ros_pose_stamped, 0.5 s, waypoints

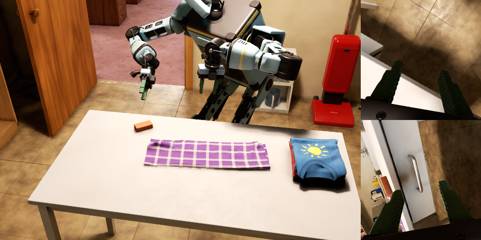R 534 -126 807, 74 52 -43, -34 -26 -90, 50. L 426 211 920, 9 -7 -99, -78 61 -12, 50. Base. Camera 1584 1232 1813, -57 -59 -56, -71 70 -1
right_pose: {position: {x: 0.5344, y: -0.1256, z: 0.8068}, orientation: {x: -0.754, y: 0.384, z: -0.251, w: 0.471}}
right_gripper: {position: 0.0502}
left_pose: {position: {x: 0.4259, y: 0.2111, z: 0.9197}, orientation: {x: -0.439, y: 0.896, z: -0.053, w: 0.027}}
left_gripper: {position: 0.0504}
base: {forward: 0.0000, left: 0.0000, turn_left: 0.000}

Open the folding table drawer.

right_pose: {position: {x: 0.5537, y: -0.0845, z: 0.7701}, orientation: {x: -0.678, y: 0.361, z: -0.297, w: 0.568}}
left_pose: {position: {x: 0.4258, y: 0.2113, z: 0.9195}, orientation: {x: -0.439, y: 0.896, z: -0.052, w: 0.027}}
